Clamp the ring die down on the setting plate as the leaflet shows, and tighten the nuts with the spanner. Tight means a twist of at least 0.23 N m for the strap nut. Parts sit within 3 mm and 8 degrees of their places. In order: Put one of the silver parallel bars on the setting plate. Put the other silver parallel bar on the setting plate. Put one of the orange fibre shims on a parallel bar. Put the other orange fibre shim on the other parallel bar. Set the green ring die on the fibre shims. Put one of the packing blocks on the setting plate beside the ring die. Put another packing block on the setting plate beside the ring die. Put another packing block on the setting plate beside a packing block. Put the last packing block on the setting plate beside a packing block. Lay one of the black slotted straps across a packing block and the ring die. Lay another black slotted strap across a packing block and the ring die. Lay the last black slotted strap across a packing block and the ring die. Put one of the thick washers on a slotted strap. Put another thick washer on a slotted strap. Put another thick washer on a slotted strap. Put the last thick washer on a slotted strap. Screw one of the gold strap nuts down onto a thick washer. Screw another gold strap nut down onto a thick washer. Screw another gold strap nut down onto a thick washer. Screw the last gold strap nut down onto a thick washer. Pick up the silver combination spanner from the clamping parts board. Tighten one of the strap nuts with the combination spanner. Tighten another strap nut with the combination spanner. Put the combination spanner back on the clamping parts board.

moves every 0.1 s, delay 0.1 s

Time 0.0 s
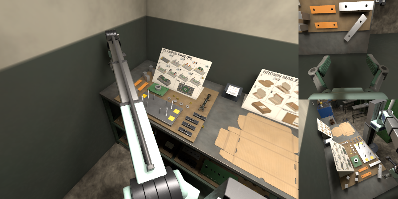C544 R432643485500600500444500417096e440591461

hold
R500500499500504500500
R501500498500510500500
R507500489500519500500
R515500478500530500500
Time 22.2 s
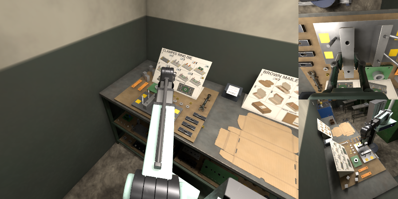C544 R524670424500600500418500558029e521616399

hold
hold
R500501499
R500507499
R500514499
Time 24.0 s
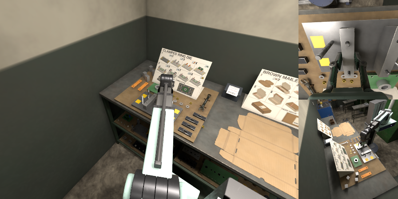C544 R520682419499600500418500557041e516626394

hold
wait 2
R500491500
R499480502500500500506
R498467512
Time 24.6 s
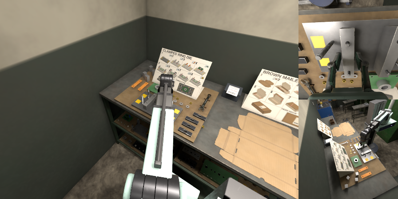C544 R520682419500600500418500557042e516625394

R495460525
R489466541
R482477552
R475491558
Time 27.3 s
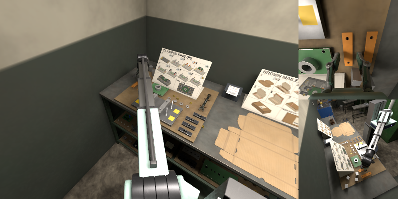C544 R480685488500600500418500557048e483628463

R501515500
R500510500
hold
hold
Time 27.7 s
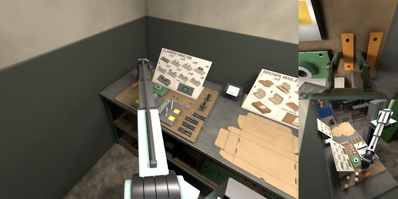C544 R481690488500600500418500557048e483632463

R500500500501500499471
hold
hold
R500500500500500500500
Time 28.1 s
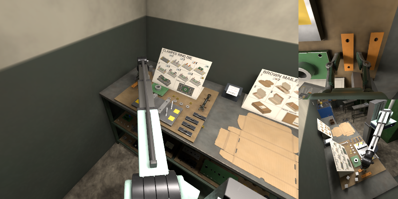C544 R481690488500600500418500557043e483633463

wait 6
R500501501
hold
hold
R501491500
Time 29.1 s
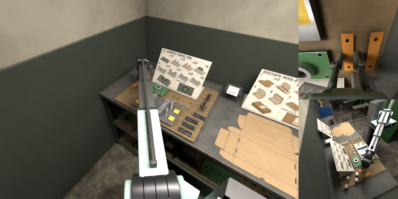C544 R481690488500600500418500557029e483633463

R503481497
R511467488
R520457477
R528453467
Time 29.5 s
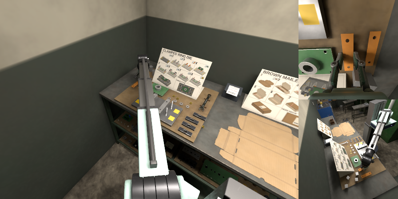C544 R488683492500600500418500558029e489627468

R532453462
R534458457
R534464453
R535474447
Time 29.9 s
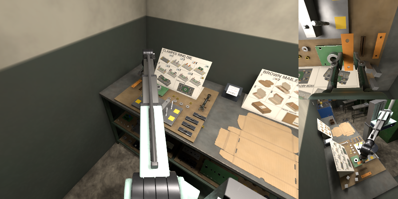C544 R493668474500600501418500557029e493615450

R533482443
R532492440
R530500439
R529507437
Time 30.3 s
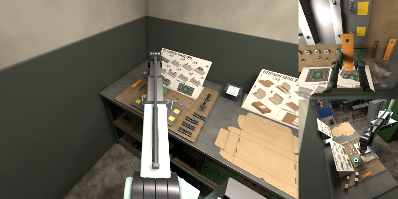C544 R504663455500600501418500557029e503609432

R527512437
R526514437
R525516439
R522516446
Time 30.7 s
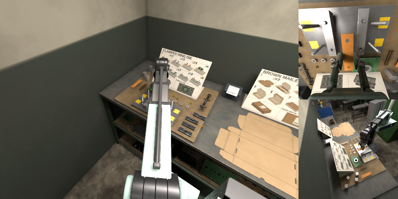C544 R514666434500600501418500557029e511612411

R518516456
R512515471
R506514484
R502510494
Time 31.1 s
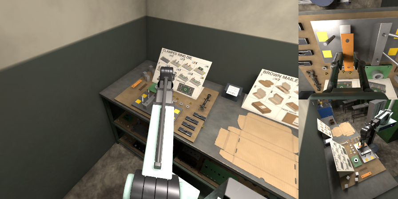C544 R519672420500600501417500557029e516616396

hold
hold
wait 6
R500502499499500501500
R500504499
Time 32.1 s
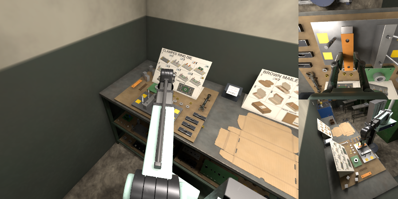C544 R520674419500600500418500557029e516618394

R500506500
R500506500500500500500
R500506500
R500507500
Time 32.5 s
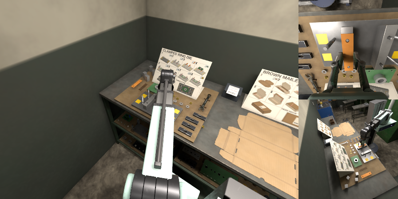C544 R520675419500600499418500557029e516620395

R500506500
hold
hold
hold
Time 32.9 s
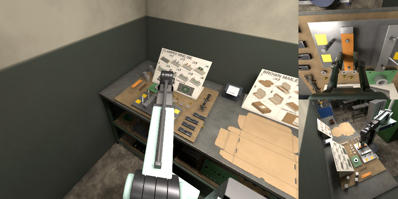C544 R520677419500600500418500557029e516621395

R500500500500500500513
hold
hold
hold
hold
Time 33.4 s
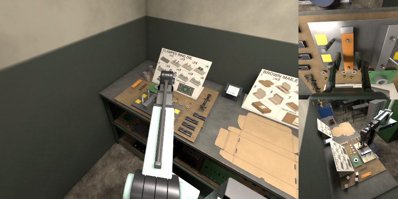C544 R520677419500600500418500557042e516621395

hold
R500492503500500500506
R499485509
R497481527
R494483545
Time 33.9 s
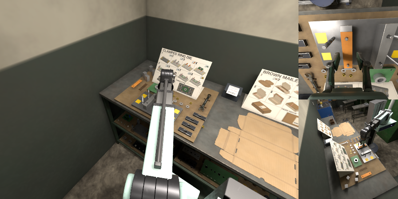C544 R519674421500600500418500557048e516620395

R487488558
R480493562
R472498560
R466501558
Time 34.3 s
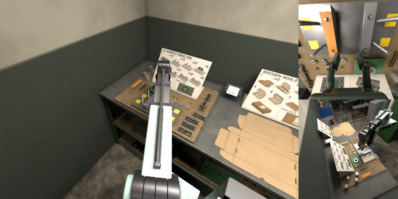C544 R515670439500600499418500557048e513616412

R461504556
R459505555
R457506553
R456507552
